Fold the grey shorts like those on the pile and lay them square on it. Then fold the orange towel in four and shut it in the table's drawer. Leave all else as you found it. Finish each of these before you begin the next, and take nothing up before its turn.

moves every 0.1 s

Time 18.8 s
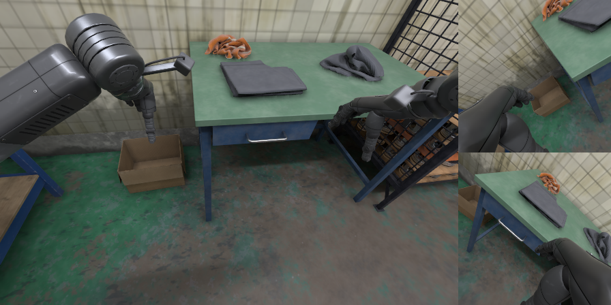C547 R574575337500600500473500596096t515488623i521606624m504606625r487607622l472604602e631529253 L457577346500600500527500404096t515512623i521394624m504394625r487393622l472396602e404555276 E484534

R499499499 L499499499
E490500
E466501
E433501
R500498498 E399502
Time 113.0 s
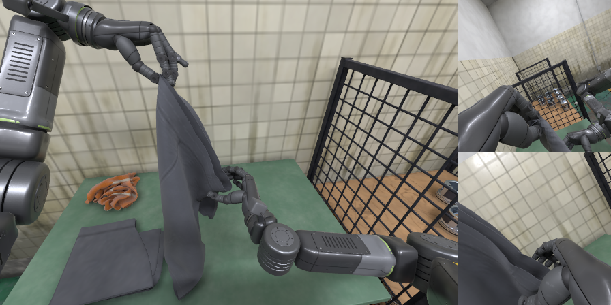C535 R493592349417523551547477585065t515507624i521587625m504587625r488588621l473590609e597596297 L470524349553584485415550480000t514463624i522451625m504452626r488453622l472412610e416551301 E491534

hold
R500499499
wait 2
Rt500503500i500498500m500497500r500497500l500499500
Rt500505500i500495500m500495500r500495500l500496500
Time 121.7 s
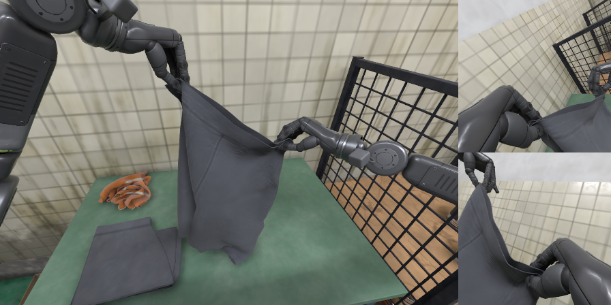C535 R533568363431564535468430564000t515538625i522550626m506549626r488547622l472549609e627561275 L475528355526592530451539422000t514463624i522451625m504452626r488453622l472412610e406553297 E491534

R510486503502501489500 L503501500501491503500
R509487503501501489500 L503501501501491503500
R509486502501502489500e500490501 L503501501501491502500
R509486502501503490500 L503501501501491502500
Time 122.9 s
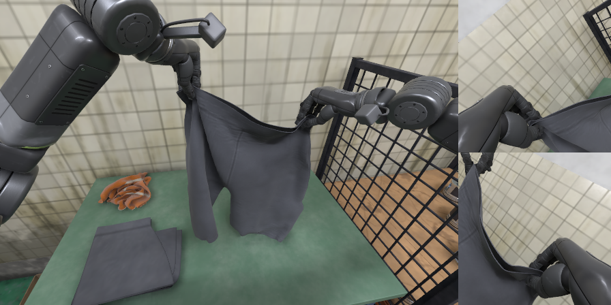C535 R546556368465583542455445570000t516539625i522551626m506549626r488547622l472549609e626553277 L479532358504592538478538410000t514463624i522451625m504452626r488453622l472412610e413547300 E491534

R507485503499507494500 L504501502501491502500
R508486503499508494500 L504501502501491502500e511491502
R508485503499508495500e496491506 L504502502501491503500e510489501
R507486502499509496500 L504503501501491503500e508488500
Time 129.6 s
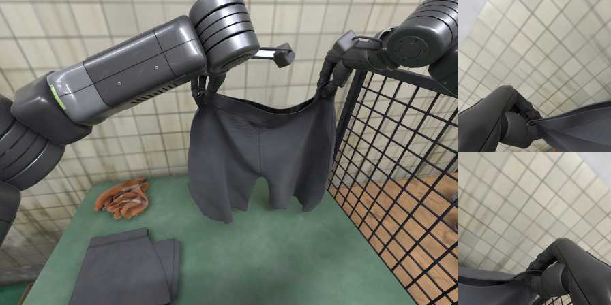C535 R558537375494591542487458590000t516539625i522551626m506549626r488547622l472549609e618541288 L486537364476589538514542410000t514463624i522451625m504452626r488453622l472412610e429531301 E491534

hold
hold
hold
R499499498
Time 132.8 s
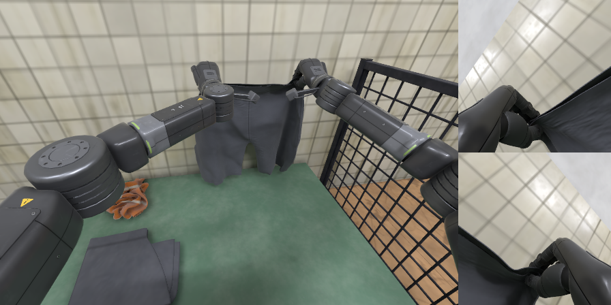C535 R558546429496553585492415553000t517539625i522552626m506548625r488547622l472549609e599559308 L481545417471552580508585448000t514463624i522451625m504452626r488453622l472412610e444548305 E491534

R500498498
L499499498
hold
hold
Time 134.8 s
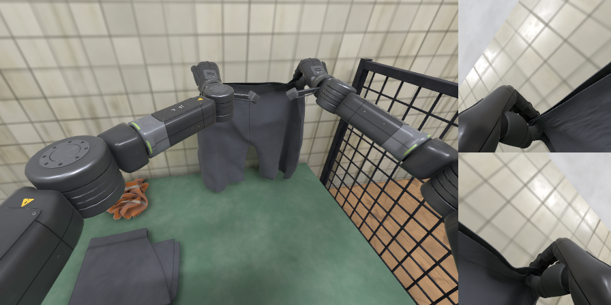C535 R558545429496553585492415553000t517539625i522552626m506548625r488547622l472549609e599559308 L480545418471552580508585448000t514463624i522451625m504452626r488453622l472412610e444548305 E491534

hold
hold
hold
hold
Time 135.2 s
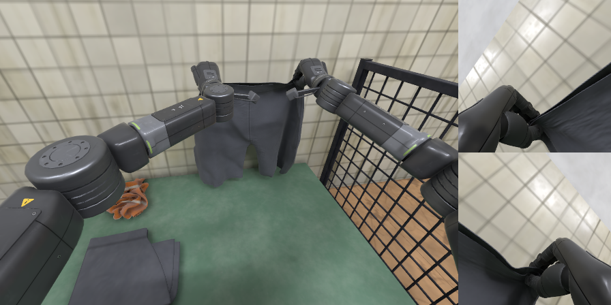C535 R558545429496553585492415553000t517539625i522552626m506548625r488547622l472549609e599559308 L480545418471552580508585448000t514463624i522451625m504452626r488453622l472412610e444548305 E491534

hold
hold
hold
hold
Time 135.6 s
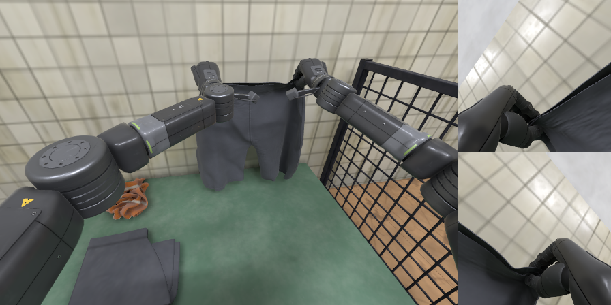C535 R558545429496553585492415553000t517539625i522552626m506548625r488547622l472549609e599559308 L481545418471552580508585448000t514463624i522451625m504452626r488453622l472412610e444548305 E491534

hold
L498498498
hold
hold
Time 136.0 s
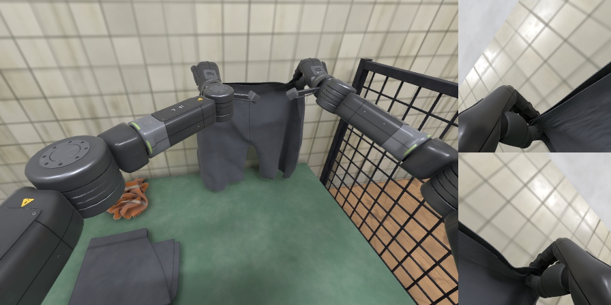C535 R558545429496553585492415553000t517539625i522552626m506548625r488547622l472549609e599559308 L480545418471552580508585448000t514463624i522451625m504452626r488453622l472412610e444548305 E491534

hold
hold
hold
hold
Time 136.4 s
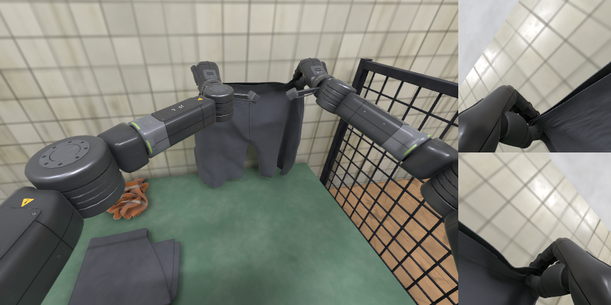C535 R558545429496553585492415553000t517539625i522552626m506548625r488547622l472549609e599559308 L480545418471552580508585448000t514463624i522451625m504452626r488453622l472412610e444548305 E491534

hold
hold
hold
hold
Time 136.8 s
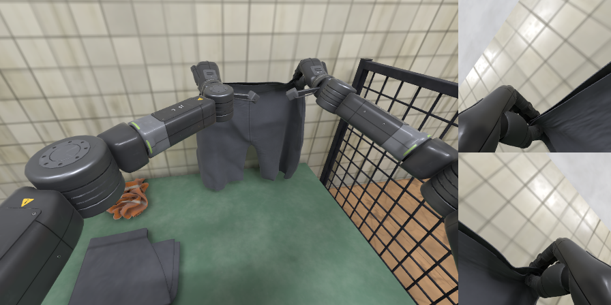C535 R558545429496553585492415553000t517539625i522552626m506548625r488547622l472549609e599559308 L480545418471552580508585448000t514463624i522451625m504452626r488453622l472412610e444548305 E491534

hold
hold
hold
R499502498501503499500 L499502497
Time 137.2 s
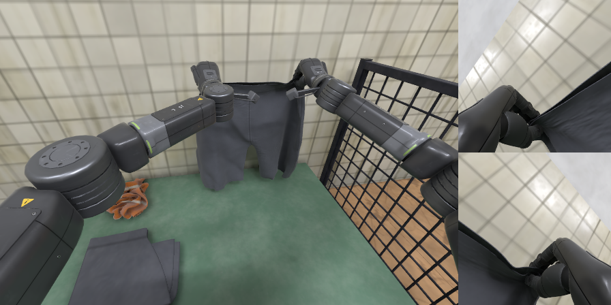C535 R558545429496553585492415553000t517539625i522552626m506548625r488547622l472549609e599559308 L480545418471552580508585448000t514463624i522451625m504452626r488453622l472412610e444548305 E491534

R498506498500505497500 L499506497499500500500
R497513497500508495500 L498513496
R497516495500511493500 L498516495498500499500
R497520493499512492500e493509504 L499520493e496508500
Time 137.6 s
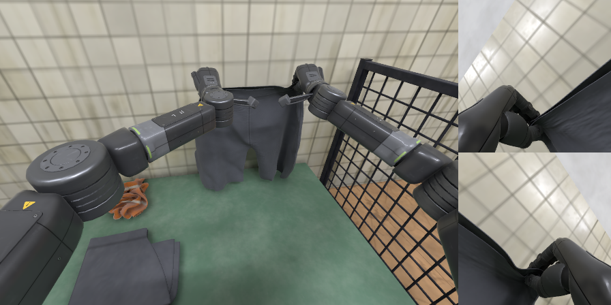C535 R558549429505553585492416553000t517539625i522552626m506548625r488547622l472549609e597563309 L480549417471553579508584447000t514463624i522451625m504452626r488453622l472412610e443550305 E491534

R498519492499512493500e495506503 L500519491498500500500e495506501
R501518489499508495500e500508499 L500518487498500500500
R502516485498503498500e507509494 L500516484497500499500
R503515482497500499500e512506491 L501514482497500499500
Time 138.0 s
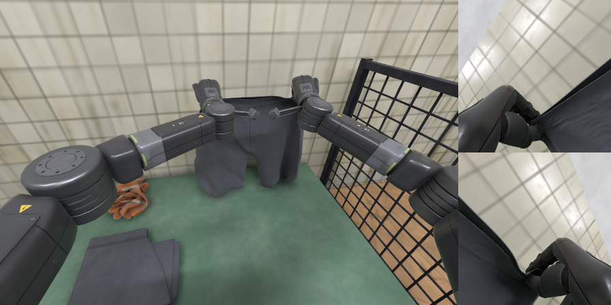C535 R559558424521554582492418556000t517539625i522552626m506548625r488547622l472549609e598566308 L481558413471556578508582444000t514463624i522451625m504452626r488453622l472412610e439552305 E491534

R503513481497500499500 L501513481497500500500
R503513480 L501512480
R502512480498500499500 L501512480498500500500
R503512480498500500500 L501512480498499499500
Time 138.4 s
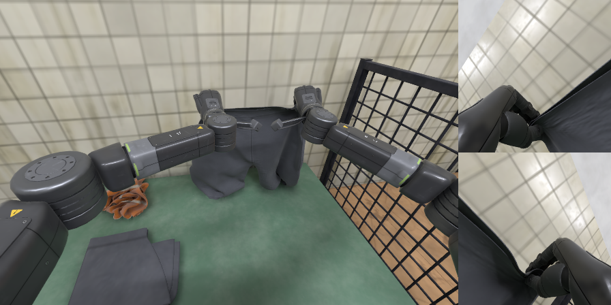C535 R560564417521556580492419559000t517539625i522552626m506548625r488547622l472549609e603568304 L482564406471559576508580441000t514463624i522451625m504452626r488453622l472412610e434555305 E491534

R503512481498500500500 L501512480497499499500
R503513481498500500500 L501513480
R503512481498500499500 L501512481498500500500
R502513481497500499500 L501513481498500500500e494503499
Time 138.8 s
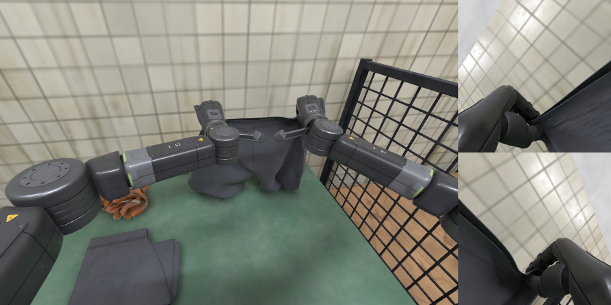C535 R561569411521558579492421560000t517539625i522552626m506548625r488547622l472549609e608570300 L483569399471561574509579439000t514463624i522451625m504452626r488453622l472412610e431558305 E491534

R502513481e510501490 L501513481498500500500
R502514481498500500500e510500490 L501513481498500500500
R503512481498500500500 L502512481498500499500
R503515481 L501514481
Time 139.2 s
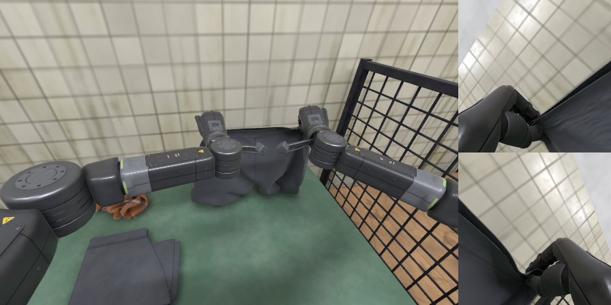C535 R562576403521560577491423563000t517539625i522552626m506548625r488547622l472549609e612570295 L484576391472563572510577436000t514463624i522451625m504452626r488453622l472412610e429559305 E491534

R503513481498500499500 L501513481498500500500
R502514481498501499500 L501513481498500500500
R502513481498501499500 L502513481498500500500
R502514481498500500500 L501513481498500499500
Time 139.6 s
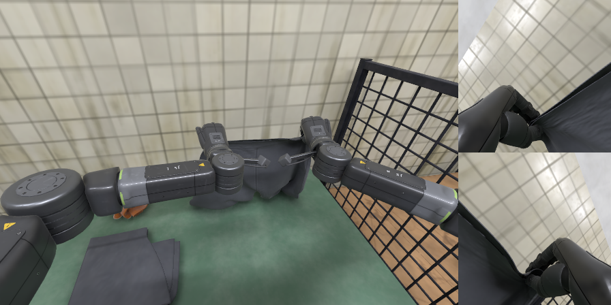C535 R563581396522562576491424565000t517539625i522552626m506548625r488547622l472549609e615571291 L485581385472565571510575435000t514463624i522451625m504452626r488453622l472412610e427563304 E491534

R503513481497500500500 L501514481498500499500
R502514481497500499500 L501514481498500500500
R502514482497500499500 L502513481498500500500e499506499
R502515482 L501513482497500500500e499505499
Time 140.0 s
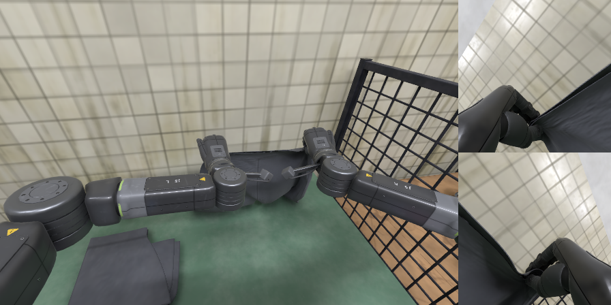C535 R564588388522565573491427567000t517539625i522552626m506548625r488547622l472549609e618572287 L487588376472567569510573433000t514463624i522451625m504452626r488453622l472412610e426566304 E491534

R503514482497500499500 L501514482497500499500e500506499
R502514482497500499500 L501514482497500499500e500508499
R502514482497500499500 L501514482498500500500e501508499
R502515482 L502514481498500500500e502509499
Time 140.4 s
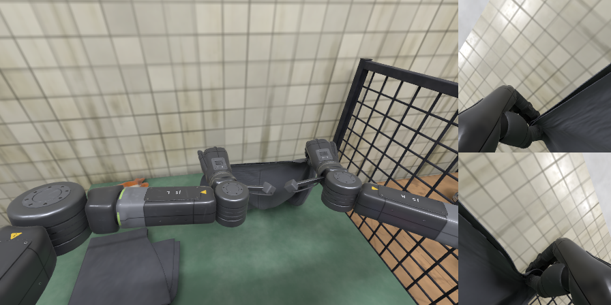C535 R565594381522567571490429570000t517539625i522552626m506548625r488547622l472549609e621572283 L488594370473570566510570430000t514463624i522451625m504452626r488453622l472412610e426569303 E491534

R502514482498500500500 L502513482498500500500e502508499
R502514482497500500500 L502514482497500499500e502508499
R502514482497500499500 L501514483
R502510486498500499500 L501511485498500500500
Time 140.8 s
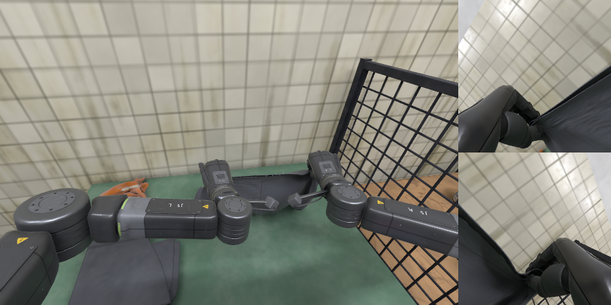C535 R566601375522569569490431572000t517540624i522552626m506548625r488547622l472549609e623572279 L489600363473572564511568428000t514463624i522451625m504452626r488453622l472412610e426573303 E491534

R500508490 L500507489
R500503495 L499503494499500500500
hold
hold
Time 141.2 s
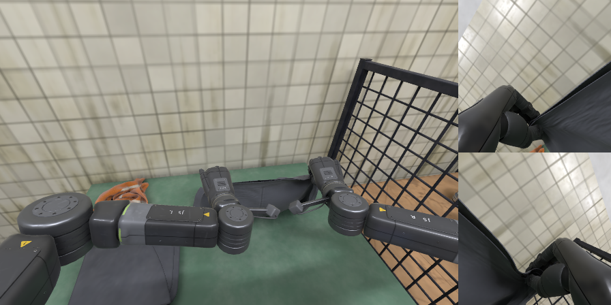C535 R566603372523570568489432573000t517540624i522552626m506548625r488547622l472549609e624573278 L489603360473573563511567427000t514463624i522451625m504452626r488453622l472412610e426574303 E491534

hold
hold
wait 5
R499498500 L499498500
R499498501 L499498501 B498500500
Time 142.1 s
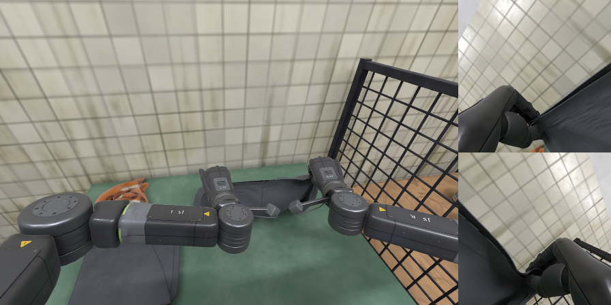C535 R566603372523570568490432573000t517540624i522552626m506548625r488547622l472549609e624573278 L489603360473573563511567427000t514463624i522451625m504452626r488453622l472412610e426574303 E491534

R499498503 L498499503 B496500500
R498498504 L498499504 B493500500
R498498506 L498498506 B492500500
R498498508 L498498508 B490500501
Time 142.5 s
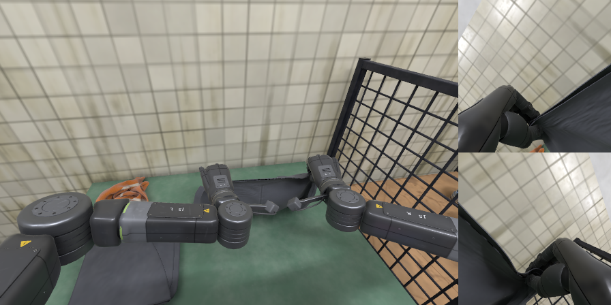C535 R566603374523570568490432573000t517540624i522552626m506548625r488547622l472549609e623573279 L489603363473573563511567427000t514463624i522451625m504452626r488453622l472412610e426574302 E491534

R498498510 L497498510 B489500501
R498499512 L497499511 B487500500
R497499512e494498510 L496499512 B486500500
R497498513500501500500e494499510 L497499513 B485500500
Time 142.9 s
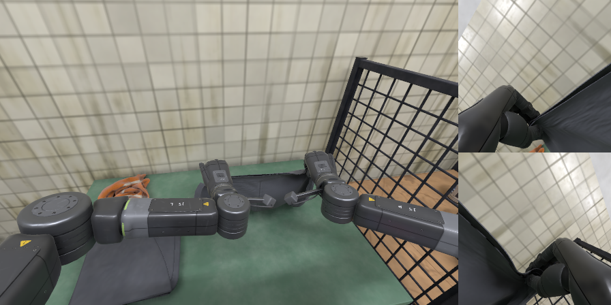C535 R565603380523570568490432573000t517540624i522552626m506548625r488547622l472549609e621574283 L488603368473573563511567426000t514463624i522451625m504452626r488453622l472412610e426574303 E491534

R497497514 L496498514 B485500501
R497499515 L497498515 B484500501
R498499516 L496498516 B483500501
R498498515 L497498516e504495502 B483500500
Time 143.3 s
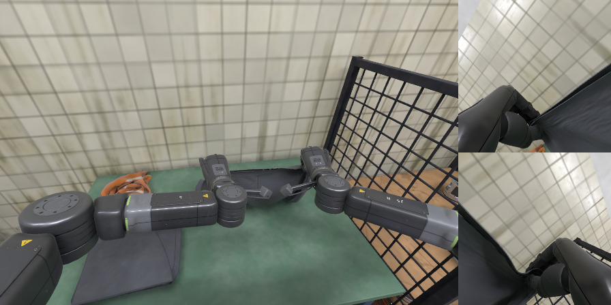C535 R565604387523570568490433573000t517540624i522552626m506548625r488547622l472549609e618575287 L487603375473573562511567426000t514463624i522451625m504452626r488453622l472412610e427574303 E491534

R498498514 L497498515 B483500500
R497498515 L497498515 B483500500
R497498516 L496499515 B484500501
R497498514 L497498514 B485500501
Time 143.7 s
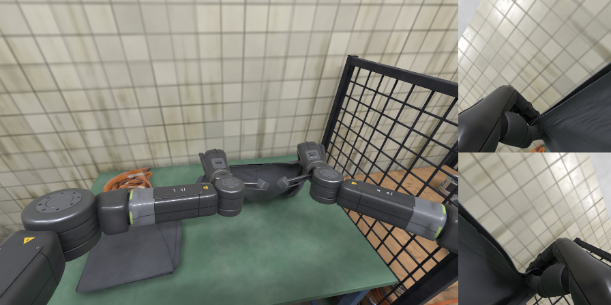C535 R564603394523570568490432573000t517540624i522552626m506548625r488547622l472549609e614576291 L486603382473573563511567426000t514463624i522451625m504452626r488453622l472412610e428572304 E491534

R497499514 L497498515 B485500501
R498499513 L497498513 B486500500
R498498511 L497498511 B487500500
R498497509 L498498509 B489499500
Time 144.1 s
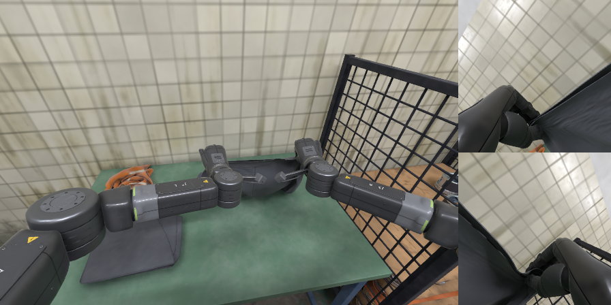C535 R563603399523570568490433573000t517540624i522552626m506548625r488547622l472549609e612577294 L485603388473573563511567426000t514463624i522451625m504452626r488453622l472412610e430572304 E491534

R498498509 L497499509 B490499500
R499498507 L498499508 B492500500
R499499505 L498499506 B493500500
R498498503 L497498503 B495500501
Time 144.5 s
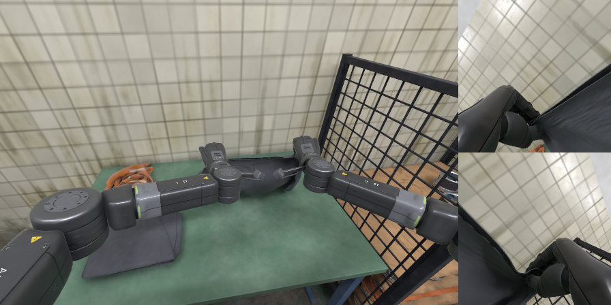C535 R562603402523570568490432573000t517540624i522552626m506548625r488547622l472549609e610578295 L485603391473573563511567426000t514463624i522451625m504452626r488453622l472412610e431572304 E491534

R498498502 L498498501e502496501
B499500500
hold
L499499499
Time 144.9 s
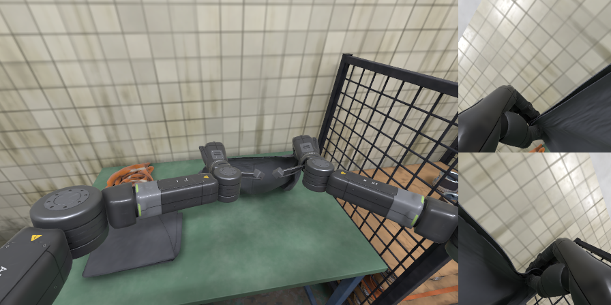C535 R562603403523570568490432573000t517540624i522552626m506548625r488547622l472549609e609578295 L485603391473573563511567427000t514463624i522451625m504452626r488453622l472412610e432571304 E491534

hold
hold
L498498498
hold
hold
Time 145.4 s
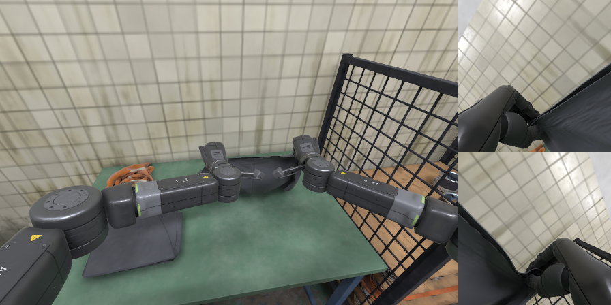C535 R562603403523570568490432573000t517540624i522552626m506548625r488547622l472549609e609578295 L485603391473573563511567427000t514463624i522451625m504452626r488453622l472412610e432571304 E491534

L499498499
hold
L499498498
R499500496500500500500 L499501496
R500503493500499501500 L500504493
R501508488499499501500 L500508488499500499500
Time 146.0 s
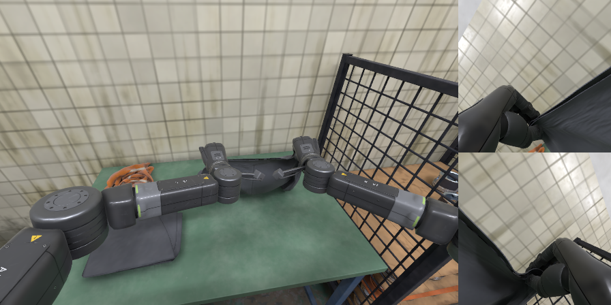C535 R562604402522570568490432573000t517540624i522552626m506548625r488547622l472549609e610578295 L485604390473573563511567427000t514463624i522451625m504452626r488453622l472412610e431572304 E491534

R503511485498498502500 L501512485499501499500
R503513482498498502500 L502514483499501499500
R503514481498497502500 L502515482
R502515482498497503500 L502515482499501499500
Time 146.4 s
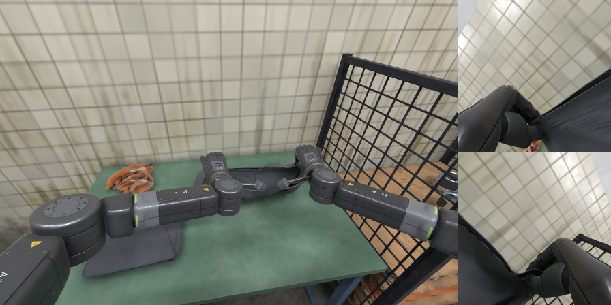C535 R563610395518573566490434575000t517540624i522552626m506548625r488547622l472549609e614579290 L486610384475574562511566426000t514463624i522451625m504452626r488453622l472412610e430576303 E491534

R503515482498498503500 L502515482498501499500e498507498
R502514482498498503500 L502515482e499506498
R502514482498497502500 L501515482498500499500
R503514482498497502500 L501515482
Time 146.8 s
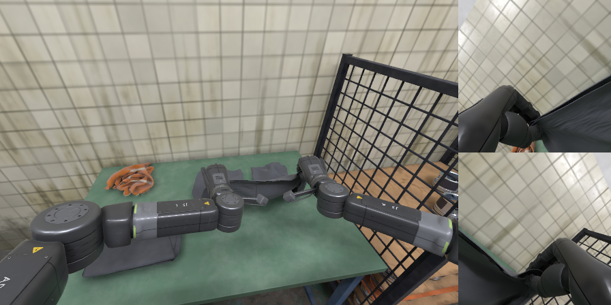C535 R565617389513575565490436576000t517540624i522552626m506548625r488547622l472549609e617579285 L487616377476576560511564424000t514463624i522451625m504452626r488453622l472412610e428579302 E491534

R503515482498497502500 L502515482498501499500
R503514482498498503500 L502515482
R502515482498498503500 L502515482499501499500
R502515481498498502500 L502515482
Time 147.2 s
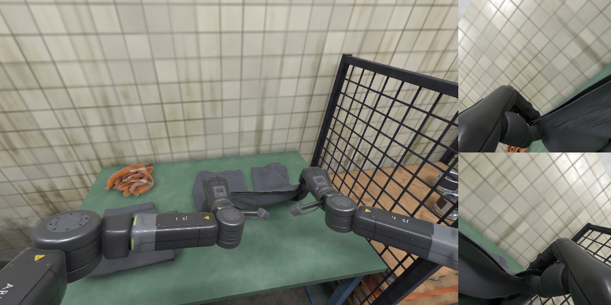C535 R566623383508577563490437577000t517540625i522552626m506548625r488547622l472549609e621580280 L488622371477577559511562423000t514463624i522451625m504452626r488453622l472412610e427584300 E491534

R502515482498498501500 L501515482498500500500e501507498
R502514482 L501515482498500500500e502507498
R502515482499500500500 L502515482e502508497
R502515482499500500500 L502515482499500499500
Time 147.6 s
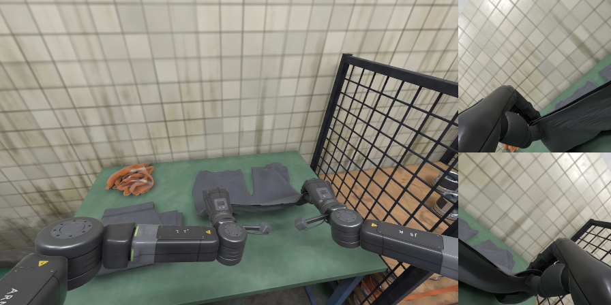C535 R567630375505578562489439578000t517540624i522552626m506548625r488547622l472549609e623580276 L489630364478578558511561421000t514463624i522451625m504452626r488453622l472412610e428587299 E491534

R501515482 L502515482
R502515482498500499500 L501515482499500500500
R502515482e503498495 L502516482498500500500
R502514482 L502515482
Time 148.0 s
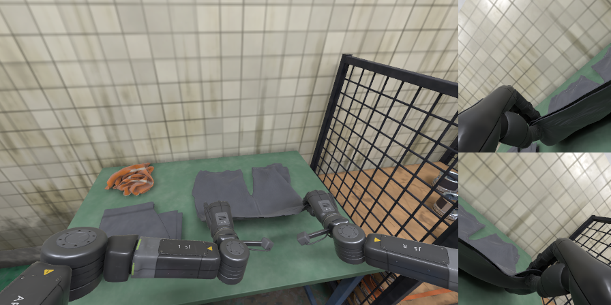C535 R568637368506580560489441580000t517540624i522552626m506548625r488547622l472549609e624580274 L490637357478580556511560420000t514463624i522451625m504452626r488453622l472412610e428592297 E491534

R501514482499500500500 L502515482499500500500
R501515482498500500500 L502515481499500500500
R502515482 L501514482498500500500e503509496
R502515481 L501515481e503508497
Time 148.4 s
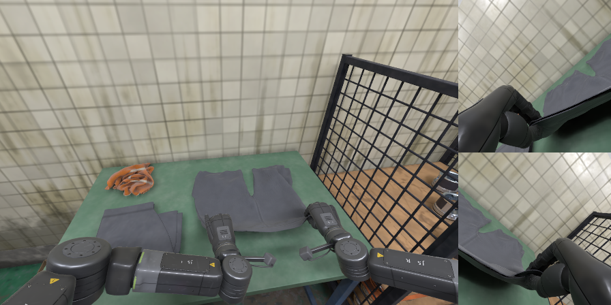C535 R569644361506581559489442581000t517540624i522552626m506548625r488547622l472549609e625581271 L491643350478581555511558419000t514463624i522451625m504452626r488453622l472412610e429596295 E491534

R502514481 L502514481e504509496
R502514481499500500500 L502514481e504511494
R503514481 L502514482e504511493
R502514481 L501515481e504511493
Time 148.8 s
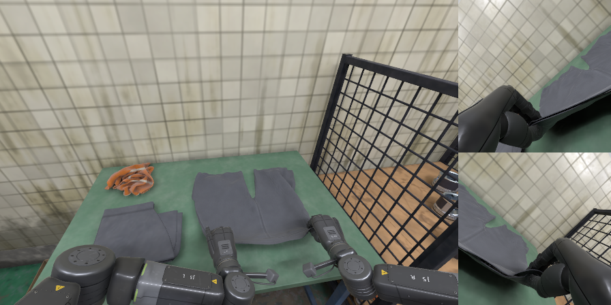C535 R570650353505581558489442581000t517540624i522552626m506548625r488547622l472549609e625582269 L492650343478581554511557419000t514463624i522451625m504452626r488453622l472412610e430600293 E491534

R502515481 L501515481e505511494
R502515481 L502515481e503515490
R502514481 L502514481e502520486
R501511484 L502511483e500519485
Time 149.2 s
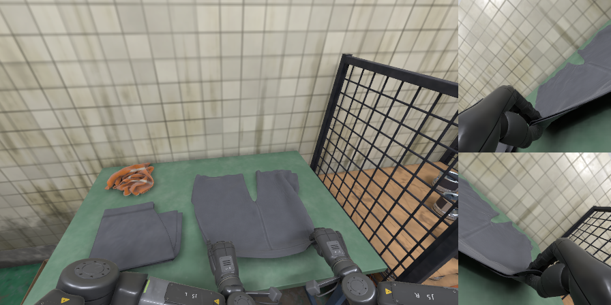C535 R571656346505581558489442581000t517540624i522552626m506548625r488547622l472549609e625584267 L493656335478581554511557419000t514463624i522451625m504452626r488453622l472412610e431606289 E491534

R501508488 L501508487e500515488
R500504493 L500504493e500508492
R500501497
hold
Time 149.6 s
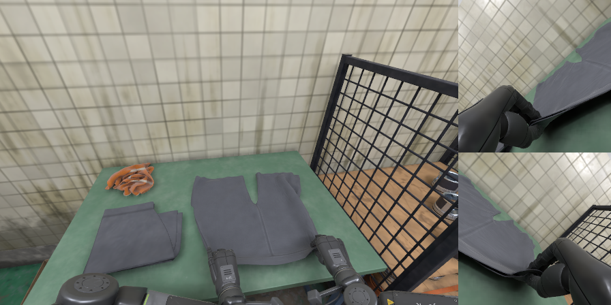C534 R571659343505581558489442581000t517540624i522552626m506548625r488547622l472549609e625584266 L494659332478581554511558419000t514463624i522451625m504452626r488453622l472412610e431611285 E491534

hold
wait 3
R500499500
R500500500
hold
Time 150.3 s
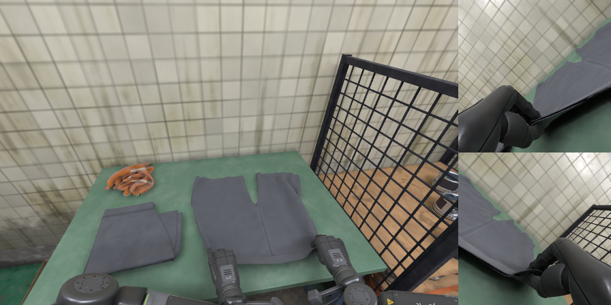C535 R571659343506581558489443581000t517540624i522552626m506548625r488547622l472549609e625584266 L494659332478581554511557419000t514463624i522451625m504452626r488453622l472412610e431610285 E491534

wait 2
E497504
E487521
E474543
E465558
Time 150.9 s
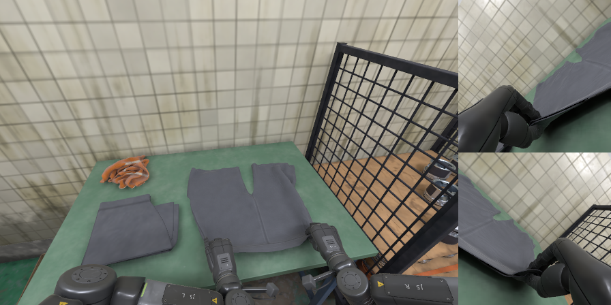C538 R566658347503581558485443581000t517540624i522552626m506548625r488547622l472549609e624583272 L490657332476581553515557419000t514463624i522451625m504452626r488453622l472412610e429609283 E489538

E469553
hold
hold
hold
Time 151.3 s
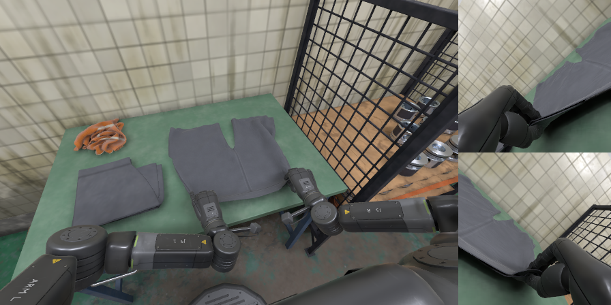C549 R553654355497581558477443579000t517540624i522552626m506548625r488547622l472549609e618579287 L479654333470581550523557422000t514463624i522451625m504452626r488453622l472412610e424605277 E483548

hold
hold
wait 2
R500501499499500500500 L499502498499501498500
R500503498497499500500 L499505498498501497500
